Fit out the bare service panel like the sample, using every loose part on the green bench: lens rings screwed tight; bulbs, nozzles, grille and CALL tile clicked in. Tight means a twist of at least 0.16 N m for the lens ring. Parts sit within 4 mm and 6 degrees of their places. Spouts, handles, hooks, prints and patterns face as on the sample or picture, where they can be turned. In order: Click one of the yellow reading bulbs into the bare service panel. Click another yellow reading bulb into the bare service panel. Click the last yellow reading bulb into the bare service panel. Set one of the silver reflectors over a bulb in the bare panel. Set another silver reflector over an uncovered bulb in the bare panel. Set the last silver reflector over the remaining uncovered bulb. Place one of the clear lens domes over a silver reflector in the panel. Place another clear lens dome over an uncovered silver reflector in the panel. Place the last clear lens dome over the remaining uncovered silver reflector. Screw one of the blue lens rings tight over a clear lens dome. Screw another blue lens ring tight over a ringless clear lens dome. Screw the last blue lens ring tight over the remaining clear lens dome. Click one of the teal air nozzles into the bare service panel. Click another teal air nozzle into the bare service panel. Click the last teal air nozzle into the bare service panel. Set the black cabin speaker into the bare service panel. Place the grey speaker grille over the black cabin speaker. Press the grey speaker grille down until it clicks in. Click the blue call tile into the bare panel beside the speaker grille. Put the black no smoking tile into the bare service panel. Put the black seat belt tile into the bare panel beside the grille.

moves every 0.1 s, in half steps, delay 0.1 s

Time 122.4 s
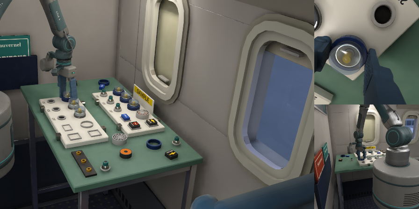C524 R410679655499600499434500575057e383532618

R531498514501624496500
R533498507499624497500
R534498500499624498500
R531498492498624496500
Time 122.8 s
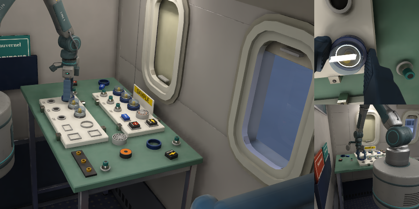C524 R416679657498600500513500599057e386533618

R528498486497620496500
R522498486497602499500
R517498485497580499500
R511498488499558498500
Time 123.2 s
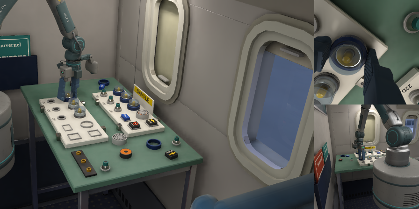C524 R420679655500600501574500567057e388534616

R508498488499546499500
R506498489498538499500
R504498491498532499500
R503498495500520500500
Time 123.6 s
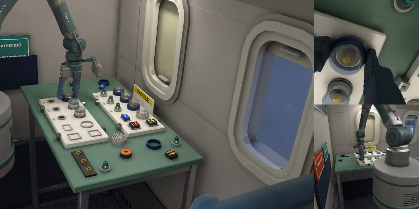C524 R421679653500600500589500545057e389533616

R502498496500510500500
hold
hold
R499498497500500500500
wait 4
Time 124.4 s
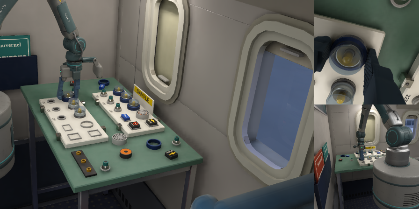C524 R422679653500600500591500542057e389533615

hold
hold
hold
R499498497500500500510
R499498497500500500508
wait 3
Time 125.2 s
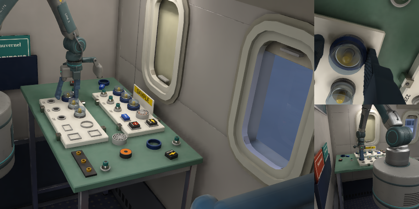C524 R422679653500600500591500542065e389533615

R501496498
R503496499500502500500
hold
R501496498500502500500
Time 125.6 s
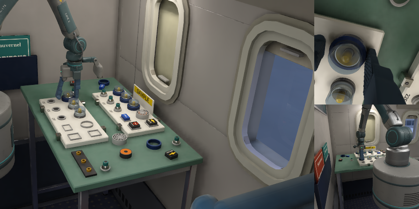C524 R422679653500600500591500541065e389533615

hold
hold
R500498500
R500492500
R498472499
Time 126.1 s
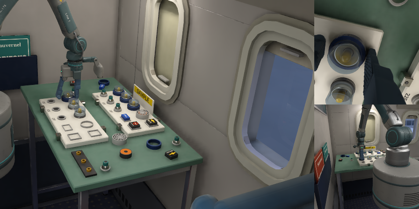C524 R422678653500600500591500541065e389533615

R501450503500494500504
R504432520500476500500
R510434540500452500500
R516456560500432500500
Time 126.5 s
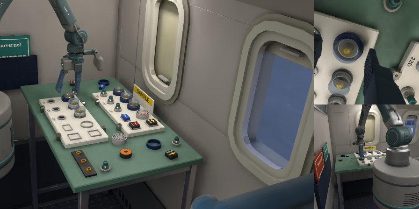C524 R423667657500600500584500555069e384529612

R519484570500422500500
R518504571500418500500
R517510571501418502500
R517510570501418502500
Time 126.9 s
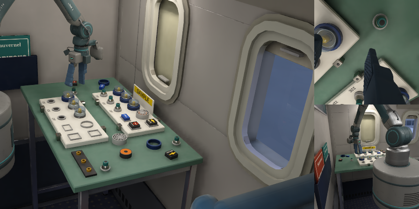C524 R427666671500600499542501591069e386534619

R518512573503418501500
R519512572502416499500
R519512572502416500500
R518510572502416500500
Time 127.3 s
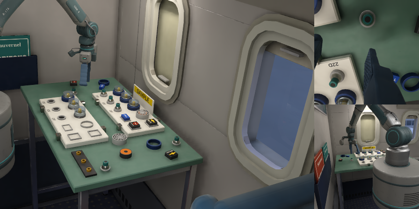C524 R431669686500600499485501599069e388543628

R517512571502418500500
R518512570502418501500
R517512572502418501500
R518512571503416499500
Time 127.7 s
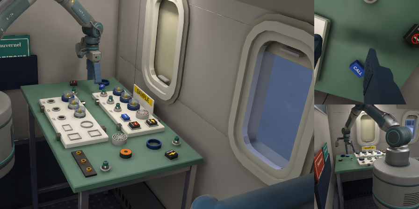C524 R434672701500600499434500575069e391554636

R519512573503416500500
R518514571503416500500
R517516569502420499500
R514520557502432499500
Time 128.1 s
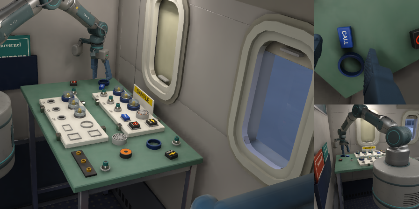C524 R438675716500600500404500527069e393568644

R512518542502448499500
R507512521502472500500
hold
R498496498
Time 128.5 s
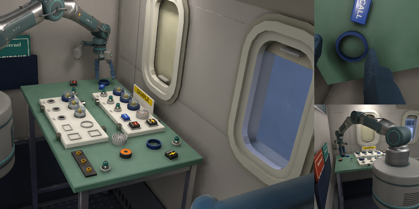C524 R439678722500600500400500503069e394576647

hold
hold
R500498498500500500500
R498498496
R496504494
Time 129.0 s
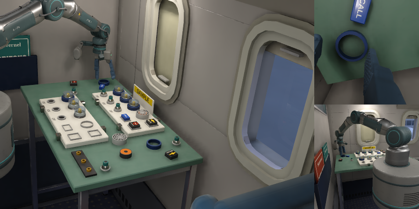C524 R439678722500600500400500503069e394576647

R496510492
R496520494
R498522496500500500494
R502520496
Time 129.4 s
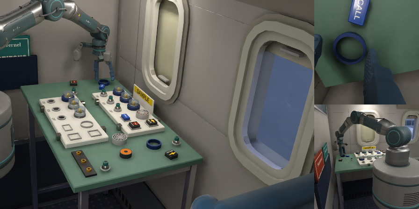C524 R439681721500600500400500503069e394577647

R504512498
R504504498
hold
hold
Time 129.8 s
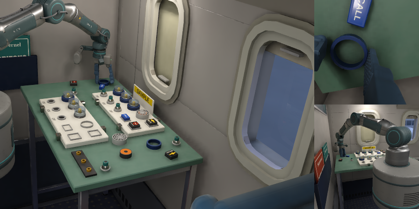C524 R440684721500600500400500503063e394579648

R498498496500500500489
hold
hold
hold
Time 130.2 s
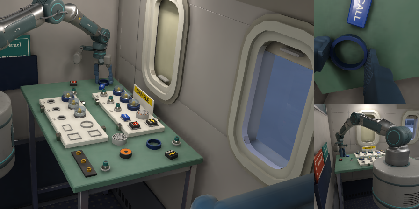C524 R439684721500600500400500503056e394579648

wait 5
R498494496
hold
hold
hold
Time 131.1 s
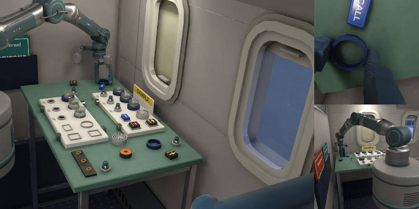C524 R439684721500600500400500503056e394579648

R498476490500496500500
R497456476500490500500
R493440440502472500500
R486446402500456500500
R481458377500444500500
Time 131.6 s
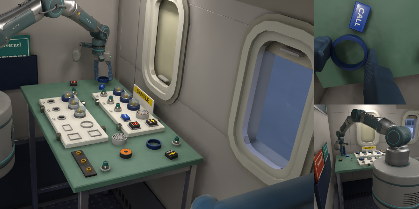C524 R438677714500600500401500490056e393563641

R479470367498438502500
R479480365498436501500
R479482364497436501500
R480482364498436499500
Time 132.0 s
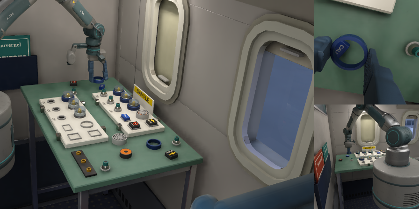C524 R435671688500600501413500450056e391544627

R479482364497434501500
R479482366499434502500
R479482365499436501500
R481482364498436501500
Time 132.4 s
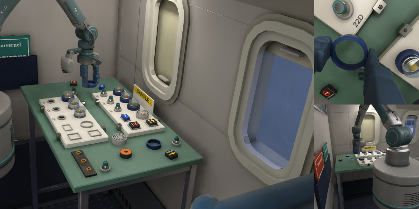C524 R431668662500600501444501417056e388531612

R480484365497436499500
R482488368497436499500
R483492375497440499500
R486504401498452500500
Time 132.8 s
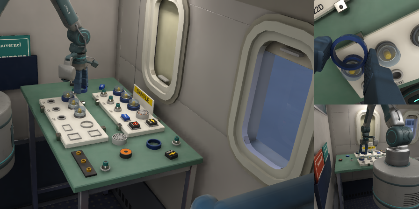C524 R427666636500600501485501401056e385523598

R491514435498468500500
R495512468498484500500
R498504488
R498498498
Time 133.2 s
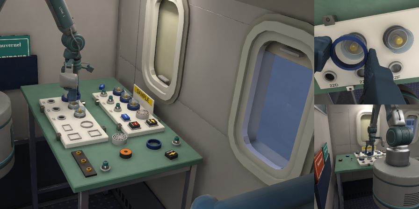C524 R426668624500600500505500400056e386522595

hold
hold
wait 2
R500498500
hold
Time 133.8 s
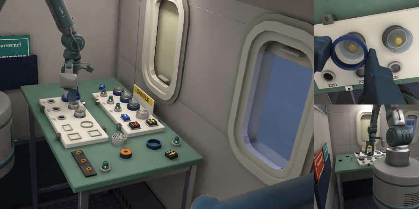C524 R426668624500600500505500400056e386522595

hold
hold
R498502498
R500506498
R500512498
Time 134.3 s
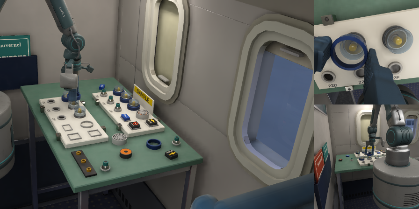C524 R426669624500600500505500400056e387523596

R500518498
R498522498
R498524498
R498522500
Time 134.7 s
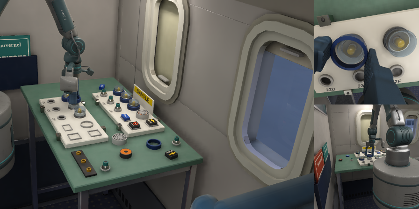C524 R426673624500600500505500400056e390525598

R498522500
R498518500
R498514498
R498506498
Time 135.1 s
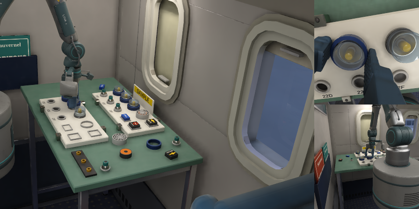C524 R426677624500600500505500400056e393527600

hold
hold
R492500500500526500500
R486500501500558500500
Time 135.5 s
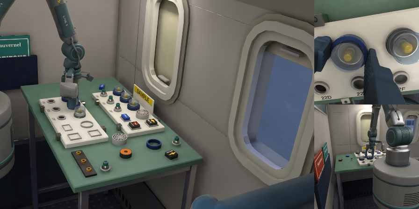C524 R426678624500600500504500400056e393527600

R478500506500592500500
R475500511500612500500
R476500518500624500500
R480500522500626500500
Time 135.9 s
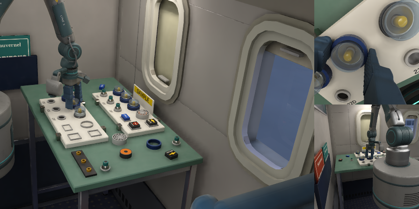C524 R421678625501600499443500418056e390527602

R485500526503626500500
R491500528503626500500
R500500530502626501500
R506500530504628501500
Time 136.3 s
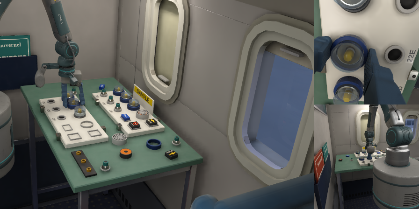C524 R418678630500600498400500491056e389527605

R512500528504628498500
R518500524501626498500
R523500520501626497500
R528500516502626496500
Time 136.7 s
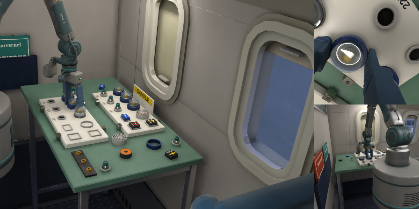C524 R420678636499600499429500570056e390529607

R532500508501628496500
R532500503499626497500
R533500494499626498500
R530500489498626498500
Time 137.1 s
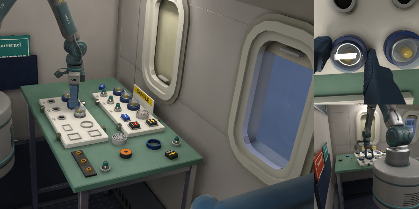C524 R426678638499600500508500600056e393531607

R529500482498626498500
R525500476497626497500
R519500472496626498500
R514500469497624500500
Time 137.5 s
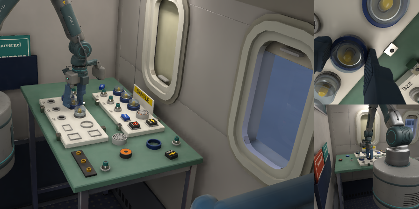C524 R431678635500600501581500558056e395531605

R507500472497606501500
R501500477498580499500
R500498486498546500500
hold
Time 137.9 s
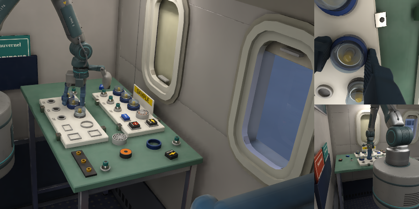C524 R433678631500600501600500495056e395530603

hold
hold
R500498498498500500510
R500498498498500500507
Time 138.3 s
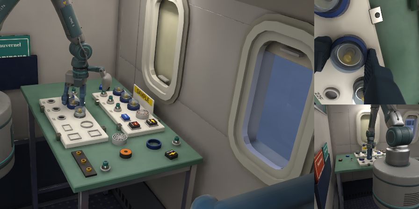C524 R433678630500600500600500492056e395530603

hold
hold
hold
R498498498
R500498502500486500500
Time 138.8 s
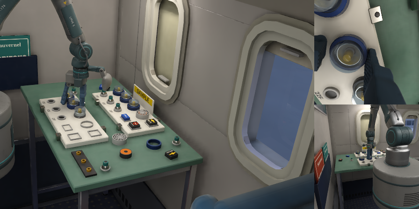C524 R433678630500600500600500492063e396531603

R503498510500460500500
R503496520500428500500
R495496526502402500500
R485498526502384500500
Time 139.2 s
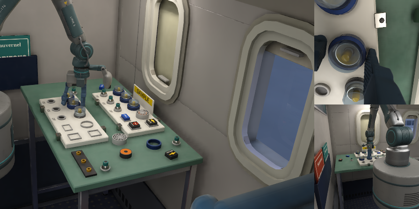C524 R433678633500600500597500525063e395531605

R480498525502378501500
R475498520500376500500
R470498516500376500500
R467498507500378500500
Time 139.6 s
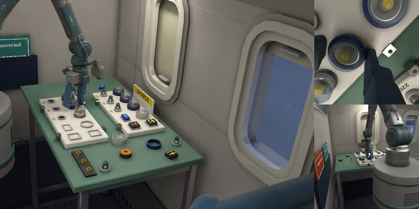C524 R429678638500600500545500589063e393531607

R467496502501378502500
R467496495502378502500
R469498488502376502500
R471498479500376500500
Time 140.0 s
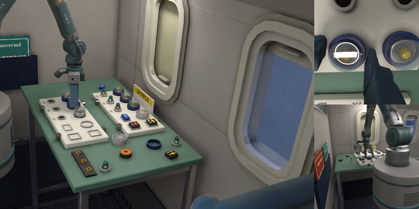C524 R423678638500600500463500593063e390529608

R475498475500376500500
R481498473500378500500
R486498468500378503500
R495498467500378500500
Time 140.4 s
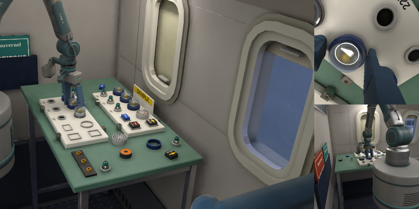C524 R418678634500600500406500533063e388528606

R500498465500376500500
R507498466500376500500
R512496470500376500500
R520496474500378500500
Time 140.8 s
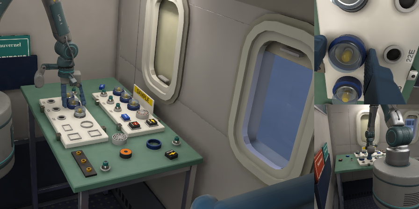C524 R419678627500600501413500450063e390527602

R525498479500376500500
R526500484499388499500
R522498490499408498500
R513498496499434498497
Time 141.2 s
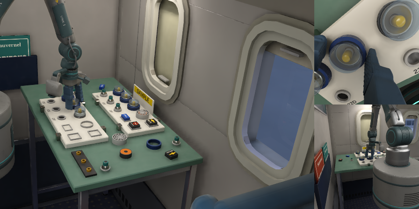C524 R424678624500600500475500403063e392527600

R511498502500454500500
R506498506500472500489
hold
hold
